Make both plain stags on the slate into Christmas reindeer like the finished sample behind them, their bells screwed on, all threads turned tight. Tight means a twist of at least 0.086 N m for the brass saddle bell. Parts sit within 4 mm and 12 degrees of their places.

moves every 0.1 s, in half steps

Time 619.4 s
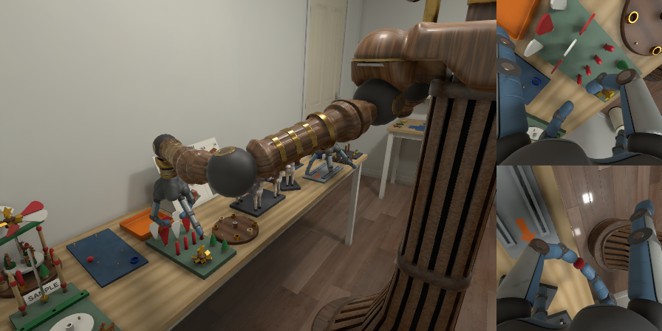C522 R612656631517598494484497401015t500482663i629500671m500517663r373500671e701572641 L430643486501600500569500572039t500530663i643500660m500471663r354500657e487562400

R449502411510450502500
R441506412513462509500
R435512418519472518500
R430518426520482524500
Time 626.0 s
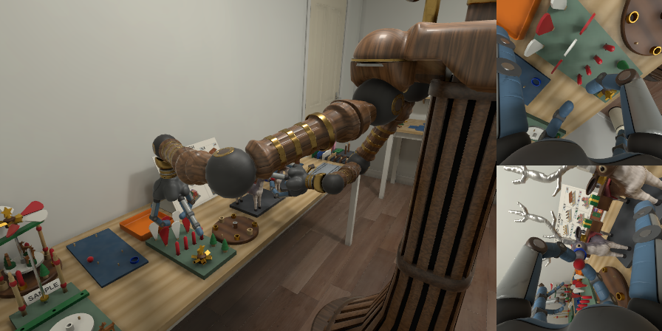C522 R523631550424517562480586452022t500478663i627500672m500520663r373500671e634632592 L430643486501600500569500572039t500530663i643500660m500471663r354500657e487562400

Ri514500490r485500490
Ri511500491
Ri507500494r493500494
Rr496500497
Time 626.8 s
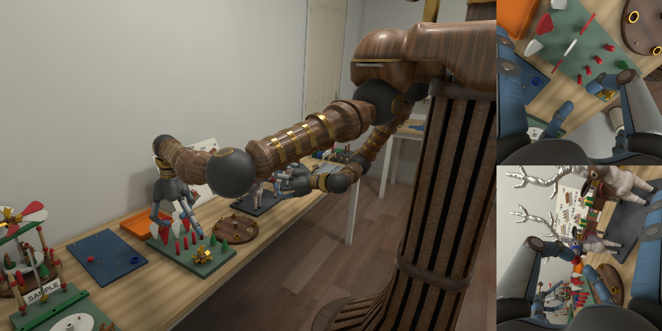C522 R529632548425522562483584449028t500476663i644500660m499524663r354500658e636632592 L430643486501600500569500572039t500530663i643500660m500471663r354500657e487562400

R562544520479504477500
R562550527477506473500
R564554526476506471500
R563554524476506471500
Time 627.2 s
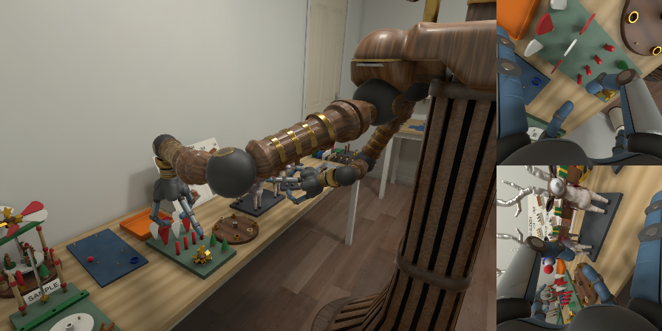C522 R542644553432545558496577436028t500476663i644500660m499524663r354500658e645631598 L430643486501600500569500572039t500530663i643500660m500471663r354500657e487562400

R564552526474506472500e553496520
R565554528474506472500e557494520
R560550532476504471500e557488525
R556544541474504472500e560482530
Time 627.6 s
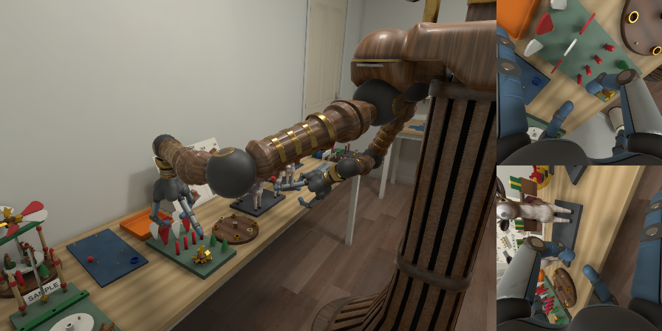C522 R556656559446567550509564424028t500476663i644500660m499524663r354500658e657629604 L430643486501600500569500572039t500530663i643500660m500471663r354500657e487562400

R552536551472502473500e567474536
R547526566472500473500e571468541
R540514579471498474500e573462542
R533506588470498476500e574458539
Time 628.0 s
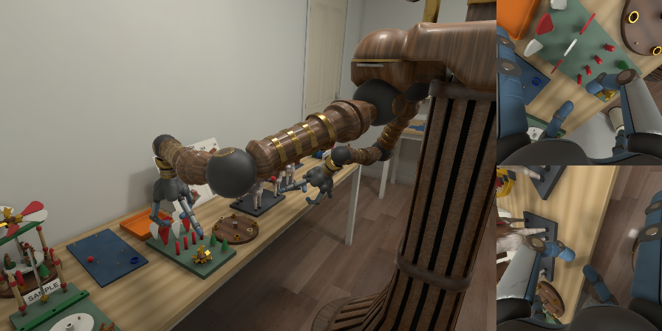C522 R565663570459583537518547414028t500476663i644500660m499524663r354500658e673621613 L430643486501600500569500572039t500530663i643500660m500471663r354500657e487562400

R535498594469496479500e576452538
R543494595469492481500e578446537
R554486590469490485500e582436536
R564478583470488487500e588430531
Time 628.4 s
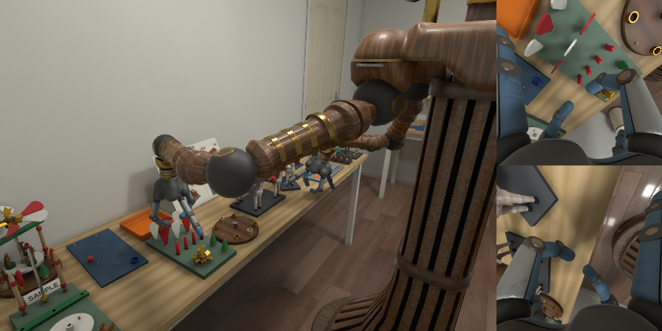C522 R576662592473596512529520406028t500476663i644500660m499524663r354500658e691609621 L430643486501600500569500572039t500530663i643500660m500471663r354500657e488562400

R571472575472486491500e587430522
R576468567477486493500e581434514
R582466560485492491500e571438507
R584464555493496490500e563440504
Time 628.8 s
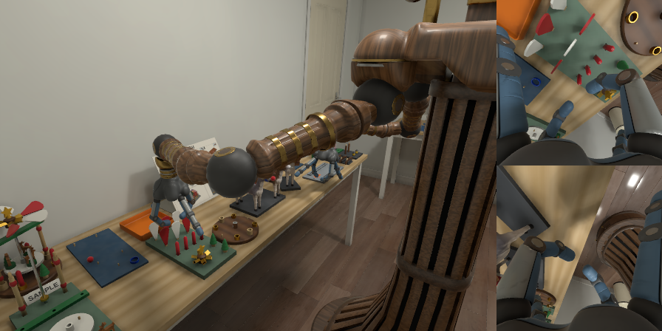C522 R592655606479598493538502408028t500476663i644500660m499524663r354500658e710594624 L430643486501600500569500572039t500530663i643500660m500471663r354500657e488562400

R585462547497498488500e559442500 L489502496
R586460545501500488500 L469510490
R585460543504502489500 L444518483
R585460543504502489500 L425526479
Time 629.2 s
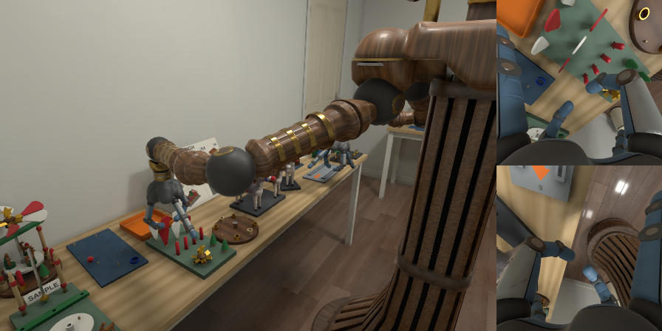C522 R611647617486599494539499408028t500476663i644500660m499524663r354500658e725581622 L423646484501600500569499572039t500530663i643500660m500471663r354500657e486562403

R585460543505502487500 L412530476501498502500e480502544
R585460543505502487500 L407530474
R584462541504502489500 L407530474
R580462541504502489500 L412532476500500504500
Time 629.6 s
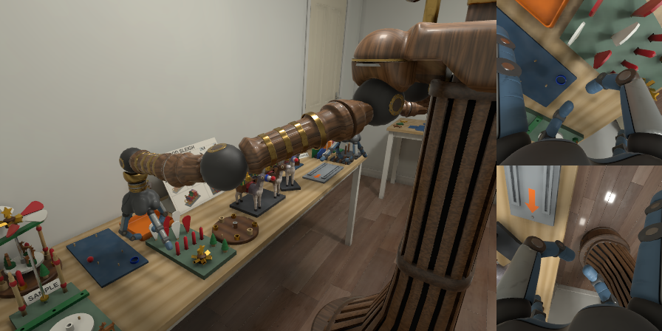C522 R627639625493600497537500407028t500476663i644500660m499524663r354500658e738567617 L405652480502600500569499573039t500530663i643500660m500471663r354500657e482564414

R568472533502502490500 L431534478
R550488524501502493500 L459536488
R531500515 L482532495
R513500505501500497500 L495516498
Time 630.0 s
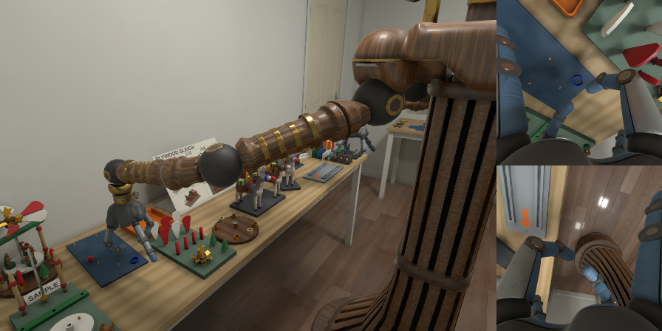C522 R641635632499600499536499407028t500476663i644500660m499524663r354500658e744561613 L392661476501600500569499573039t500530663i643500660m500471663r354500657e480567424

R504500500
hold
hold
hold
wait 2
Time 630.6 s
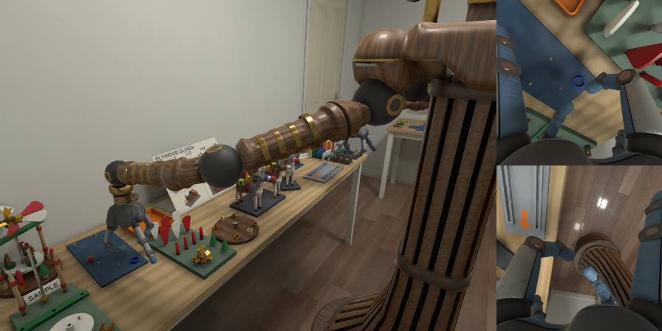C522 R641635633500600499536499407028t500476663i644500660m499524663r354500658e744560613 L392661476500600500569500573039t500530663i643500660m500471663r354500657e480567424

R501500497 L502498499
hold
hold
hold
L501520497e499506513
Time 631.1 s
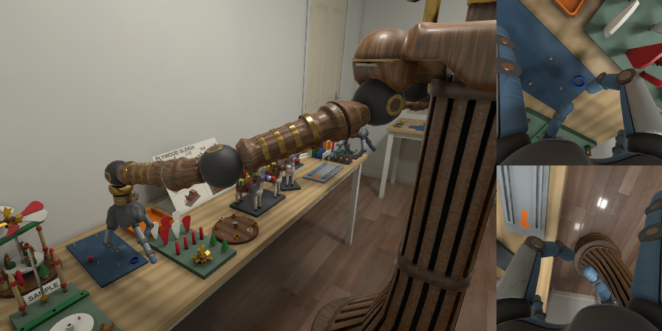C522 R641635632500600499536499407028t500476663i644500660m499524663r354500658e744560613 L392662476500600500569500573039t500530663i643500660m500471663r354500657e480567424

L503542497e501516522
Re496508502 L502556499e504526529
L502556499e503528531
L502546499e503524527
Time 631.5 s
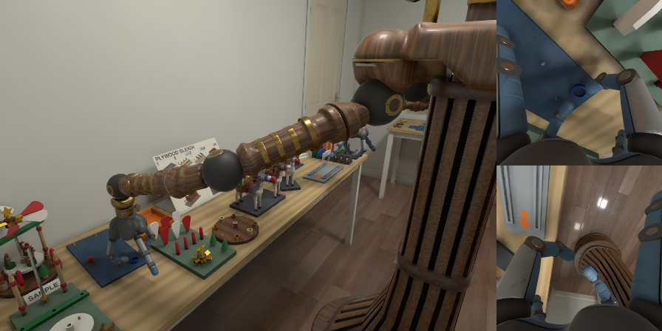C522 R641635632500600499536499407028t500476663i644500660m499524663r354500658e744561613 L392674475500600500569500573039t500530663i643500660m500471663r354500657e481572429

L502530499e503516521
L502516499e501510517
L501504497e500504511
Le499502507
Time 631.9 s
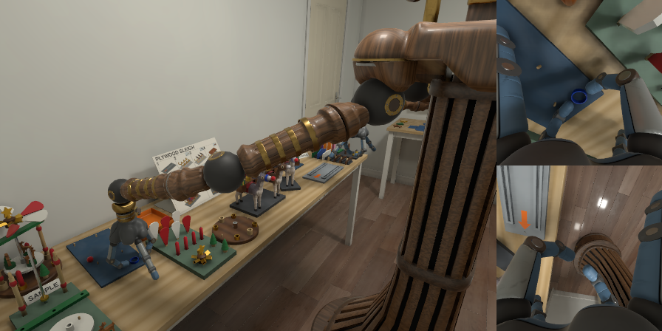C522 R642635632500600499536499407028t500476663i644500660m499524663r354500658e744561613 L392677476500600500569500573039t500529663i643500660m500471663r354500657e481574431

hold
R499498498
hold
Lt500501500
hold
Lt500498500i503500497m500502500
Lt500496500m500504500
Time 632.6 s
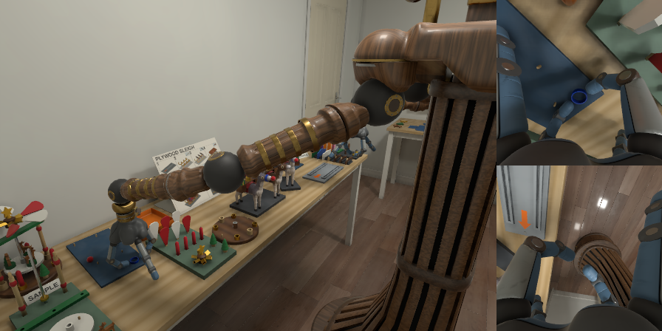C522 R641635632500600499536499407028t500476663i644500660m499524663r354500658e744561613 L392677476500600500569500573039t500530662i643500660m500471662r354500657e481574431

hold
Lt500496500m500505500
Lt500496500m500504500
Lt500496501m500504501
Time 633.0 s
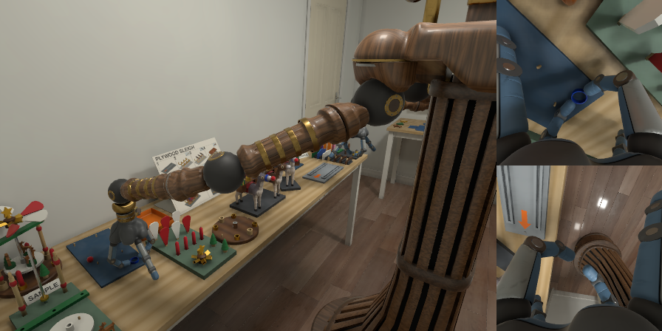C522 R641635632500600499536499407028t500476663i644500660m499524663r354500658e744561613 L392677475500600500569500573030t500525662i642500661m500475662r354500657e481574431

Lt500496500m500505500
Lt500500499m500502499
Lt500499498i501500499m500504497r504500503
Li498500502r507500506
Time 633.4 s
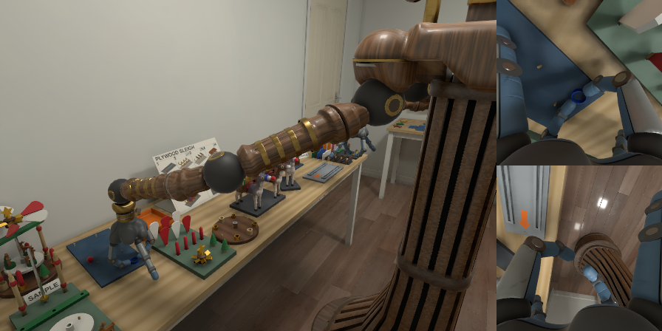C522 R641635632500600499536499407028t500476663i644500660m499524663r354500658e744561613 L392677475500600500569500573027t500523662i642500662m500477663r355500658e481574431

Lt500497499i496500503m500504498r507500506
Li496500503r508500506e504512509
Li496500503r507500506e509524511
Li494500504r506500504e510528513
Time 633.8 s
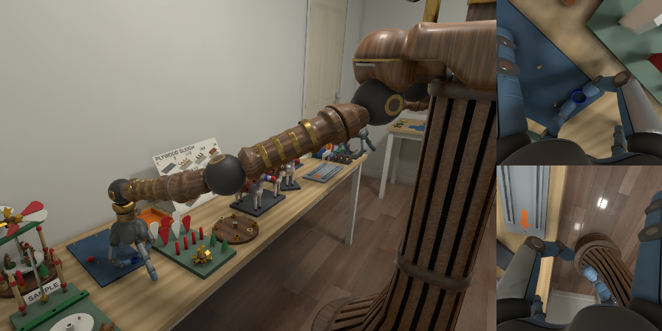C522 R641635632500600499536499407028t500476663i644500660m499524663r354500658e744561613 L392677476500600500569500573025t500523662i639500664m500477662r364500666e482577431

Li494500505r505500504e508526514
Le509526516
Li494500505e509524520
Li498500502r498500498e508524523
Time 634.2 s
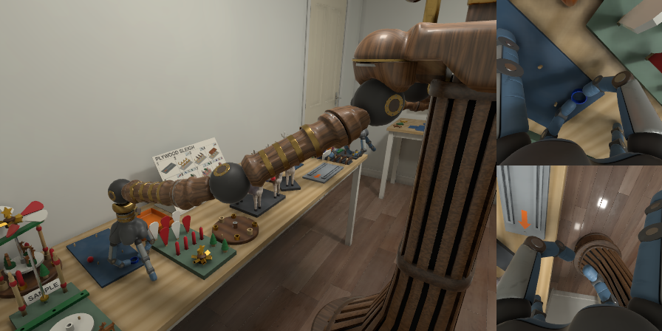C522 R641635632500600499536499407028t500476663i644500660m499524663r354500658e744561613 L392677476499600501569500573025t500523663i637500666m500477662r368500669e485583432

Le508522523
Le507520525
L503498501r502500501e507518525
L501478502499500498500r505500503e502510519
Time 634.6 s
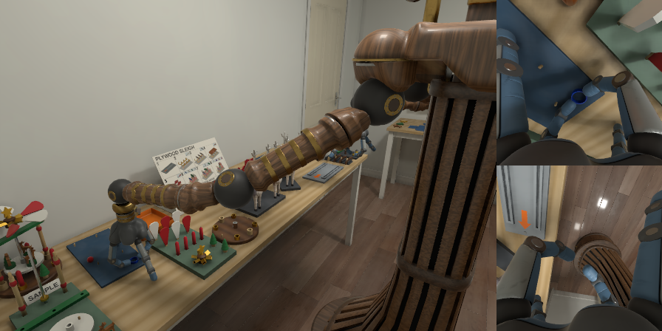C522 R641635632500600499536499407028t500476663i644500660m499524663r354500658e744561613 L392677475499600501569500573025t500523663i637500666m500477662r366500667e487588435

L500452504501502497500e495492509
L492424512504514494500r505500503e481464511
L491410519507526490500e471446519
L518422516506542493500
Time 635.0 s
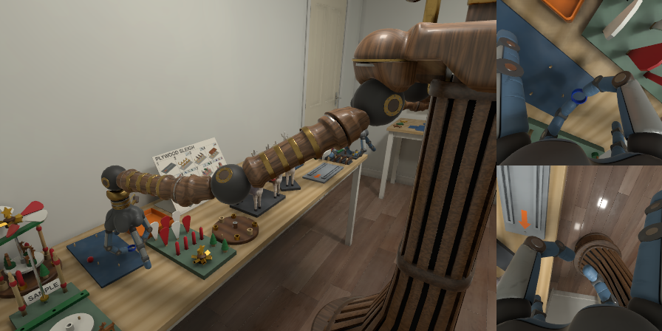C522 R641635632500600499536499407028t500476663i644500660m499524663r354500658e744561613 L391663478504600504576495565025t500523663i635500667m500477662r372500671e484583436

L553440507501556497500
L580458497500564500500
L592462494500570500500e533528428
L597466492498572501500e533520428
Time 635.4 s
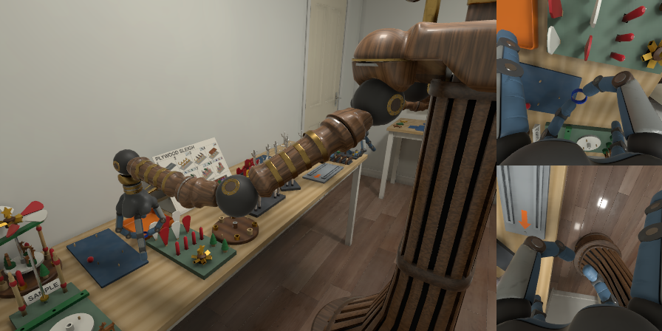C522 R641635632500600499536499407028t500476663i644500660m499524663r354500658e744561613 L405652479504600502597496523025t500523663i635500667m500477662r373500672e490588421

L598468493498572501500e532516435
L596470499497572499500e530512445
L596476503497572499500e525508454
L593482511499572498500e522504462
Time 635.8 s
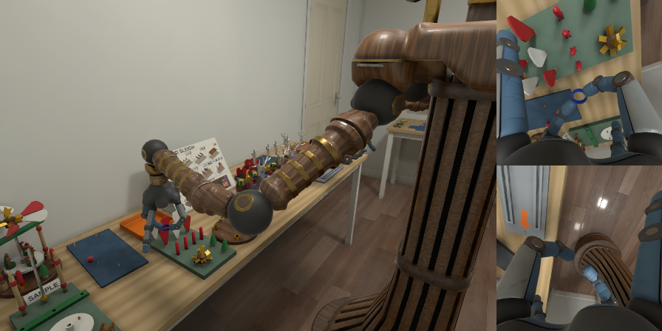C522 R641635632500600499536499407028t500476663i644500660m499524663r354500658e744562613 L426645478501600498595498468025t500523663i635500667m500477662r373500672e498591407

L591488518498572496500e516500471
L589494528498572495500e508496483
L587502538498572495500e501496493
L584508546498572495500e495494502
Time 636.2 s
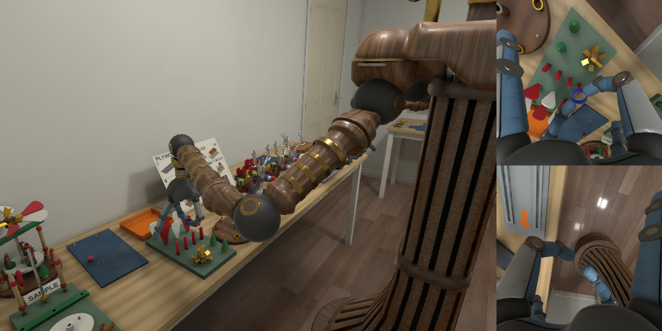C522 R641635632500600499536499407028t500476663i644500660m499524663r354500658e744561613 L443643483500600496569497428025t500523663i635500667m500477662r373500672e501591401

L583514553497572493500e488494512
L583516553497570493500e485492520
L582518551497570493500e485494520
L583518544498572495500e485492520
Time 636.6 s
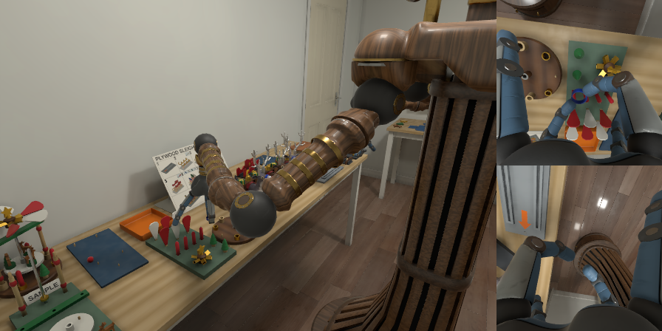C522 R641635632500600499536499407028t500476663i644500660m499524663r354500658e744561613 L463647496501600492514492401025t500523663i635500667m500477662r373500672e498590404

L586518536498570495500e486492517
L588516526497570493500e487490515
L591518518495570494500e487490515
L594518508495570494500e487486510
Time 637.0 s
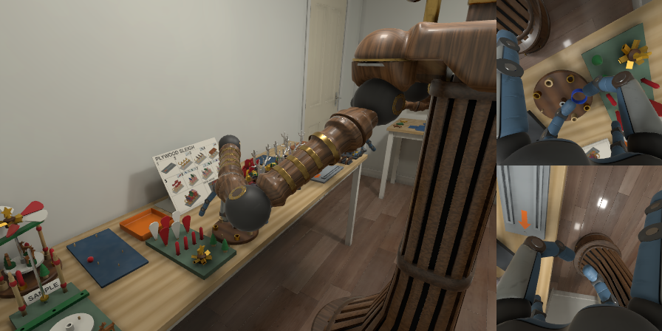C522 R641635632500600499536499407028t500476663i644500660m499524663r354500658e744561613 L482651502499599488460489409025t500523663i635500667m500477662r373500672e495587407

L597518500494570492500
L599518497494570492500
L600518494495568494500
L603518500497566497500
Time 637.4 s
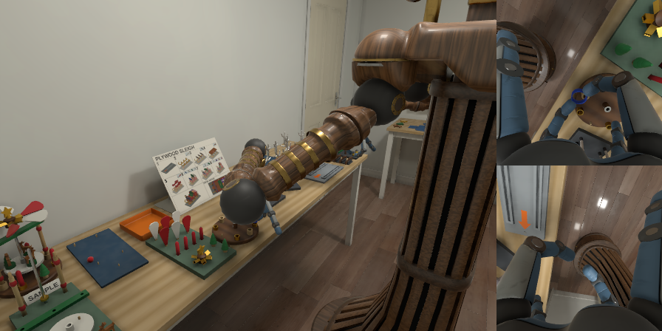C522 R641635632500600499536499407028t500476663i644500660m499524663r354500658e744561613 L504655502496599485418488444025t500523663i635500667m500477662r373500672e492584410

L606518512500564500500
L600516532505554506500
L591514551510542513500
L579510568517526519500
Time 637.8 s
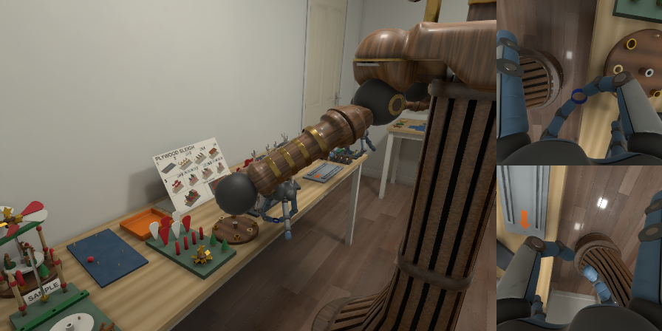C522 R641635632500600499536499407028t500476663i644500660m499524663r354500658e744561613 L525659510484598492403483482025t500523663i635500667m500477662r373500672e488585423

L567506580523512522500
L556504586527502525500
L551504589529498526500e524554603
L547504591529496526500e532554602
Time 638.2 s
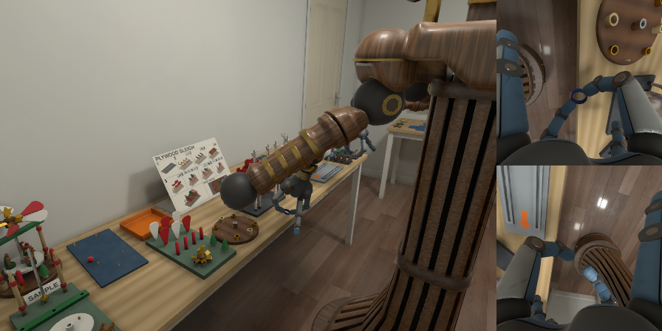C522 R641635633500600499536499407028t500476663i644500660m499524663r354500658e744561613 L538661529466593511407468482025t500523663i635500667m500477662r373500672e490596446

L545504590529496526500
L545504590530496528500
L544504588530496528500
L537500573526498523500
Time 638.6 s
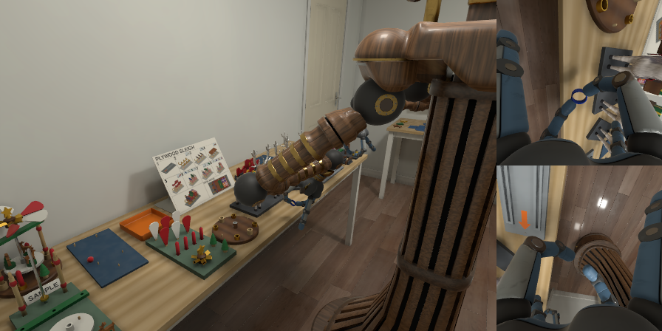C522 R641635633500600499536499407028t500476663i644500660m499524663r354500658e744561613 L547661550447580528416455472025t500523663i635500667m500477662r373500672e500605470

L526496552520500520500
L521492541517502519500e537528534
L520492535516502517500e562566487
L516488526514502516500e581590451
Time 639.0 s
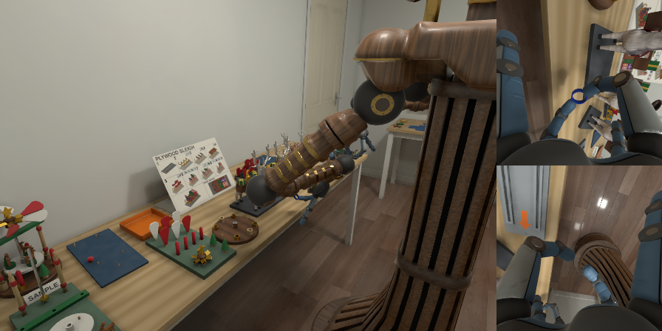C522 R641635633500600499536499407028t500476663i644500660m499524663r354500658e744561613 L553659562437568538422447466025t500523663i635500667m500477662r373500672e510614477

L511482519510504517500e568568461
L510480517510504517500e543536489
L511480519511504519500t500497498i499500501m501503499e533522500
L511466519510508526500e535522500
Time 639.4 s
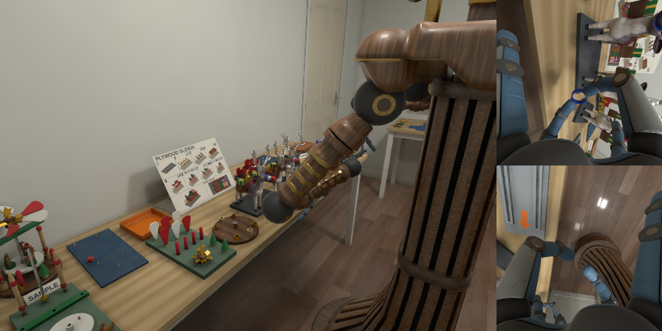C522 R641635633500600499536499407028t500476663i644500660m499524663r354500658e744561613 L555655567430557544428440464025t500523662i635500667m500477663r373500672e522625473

L511446519511512534500e528518503
L507434516508516538500e512508508
L502428514506518539500e496496511
L498426516506518539500e492494506
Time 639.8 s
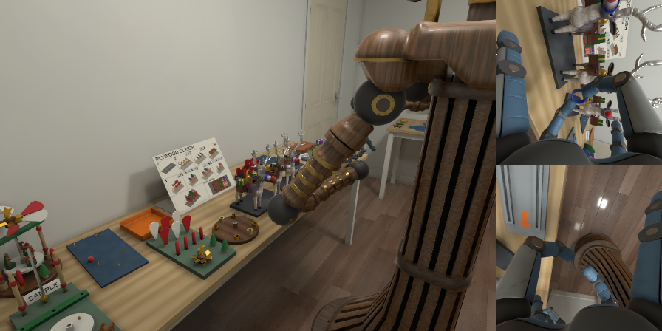C522 R641635633500600499536499407028t500476663i644500660m499524663r354500658e744561614 L557641571424535555443424468025t500522662i634500668m501477663r373500672e525627474

L494432520506516537500e498500495
L480454529503510527500e507510477
L470478535502506514500e516516467
L477492521503502507500e517516470
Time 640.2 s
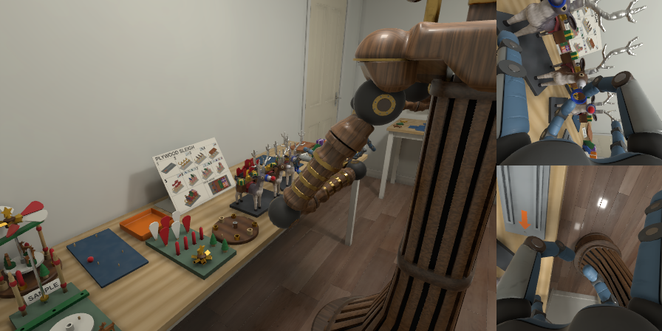C522 R641635633500600499536499407028t500476663i644500660m499524663r354500658e744561614 L554630577423519561456415471025t500522662i634500668m501477663r373500672e527629470

L489498505e514512478
Lt500498499i501500499m499504498e508506488
L499498498500502500500
L499498498
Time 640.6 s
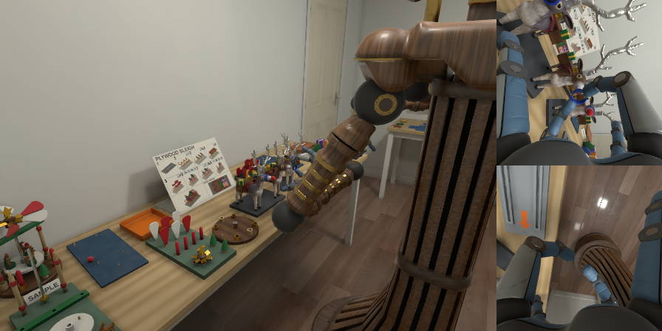C522 R641635633500600499536499407028t500476663i644500660m499524663r354500658e744561613 L552630579423517562457415471025t500522662i633500669m500477663r373500672e529630467

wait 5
L500500496
hold
hold
hold
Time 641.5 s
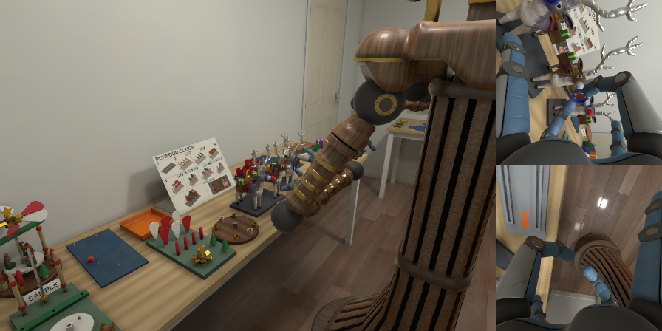C522 R641635633500600499536499407028t500476663i644500660m499524663r354500658e744561614 L552630579424517562457415471025t500522662i631500670m500477663r373500672e528630467

L498498496499498498500m501504497
L497498497497494497500e525516493
L495498498e533522485
L495500498e526518484
